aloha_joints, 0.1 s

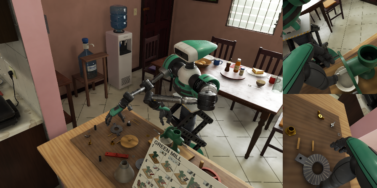R joints 63 0 -47 66 12 -83 47, 644 13 76, -2 0 -100, 100 -9 -2, 96, tips 15 -12 123, 21 106 124, 4 106 125, -13 107 122, -28 104 102. L joints 122 49 -116 98 127 -113 -116, 386 268 196, -3 29 -96, 98 19 3, 26, tips 15 -26 125, 24 -67 125, 6 -67 125, -10 -40 66, -21 -39 59. Torso joints 248. Base. Camera 976 1117 1026, -37 -77 -52, -91 41 4
[2.123, 0.852, -2.026, 1.705, 2.218, -1.976, -2.025, 0.28, 0.015, -0.026, 0.125, 0.024, -0.067, 0.125, 0.006, -0.067, 0.125, -0.010, -0.040, 0.066, -0.021, -0.039, 0.059, 1.098, 0.005, -0.819, 1.153, 0.218, -1.440, 0.819, 1.00, 0.015, -0.012, 0.123, 0.021, 0.106, 0.124, 0.004, 0.106, 0.125, -0.013, 0.107, 0.122, -0.028, 0.104, 0.102, 0.248, 0.000, 0.000, 0.000]

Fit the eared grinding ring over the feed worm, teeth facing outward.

[2.123, 0.852, -2.026, 1.705, 2.218, -1.976, -2.025, 0.27, 0.015, -0.025, 0.125, 0.024, -0.067, 0.125, 0.006, -0.067, 0.125, -0.010, -0.040, 0.066, -0.021, -0.039, 0.059, 1.072, 0.007, -0.832, 1.144, 0.198, -1.405, 0.832, 1.00, 0.015, -0.012, 0.123, 0.022, 0.106, 0.124, 0.004, 0.107, 0.126, -0.013, 0.107, 0.122, -0.028, 0.104, 0.103, 0.248, 0.000, 0.000, 0.000]
